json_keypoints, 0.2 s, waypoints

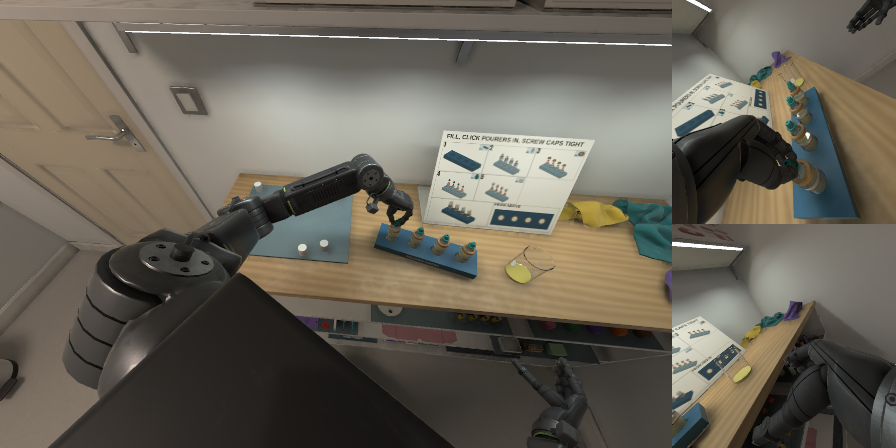R 411 -272 919, 77 54 -34, 57 -82 -1, 81, tips 13 -10 103, 18 89 104, 4 90 105, -11 90 102, -24 88 86. L 546 137 964, 1 -8 -100, -61 79 -7, 5, tips 13 -28 105, 20 -44 105, 5 -48 105, -8 -35 50, -18 -34 45. Base. Head 36 52. Camera 113 44 1474, 50 36 -79, 59 -81 0
{"right": {"points": [318.8, -336.5, 959.6, 382.6, -230.6, 919.2, 440.0, -313.2, 918.7], "thumb": [12.6, -10.2, 102.9], "index": [17.8, 89.0, 104.3], "middle": [3.7, 89.6, 105.3], "ring": [-11.1, 89.8, 102.1], "little": [-23.6, 87.7, 85.8]}, "left": {"points": [544.6, 145.6, 1083.6, 538.3, 146.5, 963.1, 553.7, 126.5, 964.8], "thumb": [12.7, -28.3, 104.6], "index": [20.2, -44.2, 105.4], "middle": [4.9, -48.0, 105.0], "ring": [-8.4, -35.1, 49.6], "little": [-18.3, -34.3, 45.0]}, "base": [0.0, 0.0, 0.000], "head": [0.626, 0.910]}

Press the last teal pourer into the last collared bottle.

{"right": {"points": [318.9, -336.5, 959.6, 382.7, -230.5, 919.2, 440.1, -313.1, 918.7], "middle": [3.7, 89.8, 105.3], "little": [-23.6, 87.8, 85.9]}, "left": {"points": [544.7, 145.0, 1077.9, 540.1, 143.8, 957.5, 552.3, 128.0, 958.9], "thumb": [13.0, -32.5, 103.5], "index": [19.2, -42.4, 105.1], "middle": [4.8, -44.6, 103.5], "ring": [-8.9, -35.4, 49.0], "little": [-18.1, -34.3, 45.1]}, "base": [-0.1, 0.0, 0.000]}
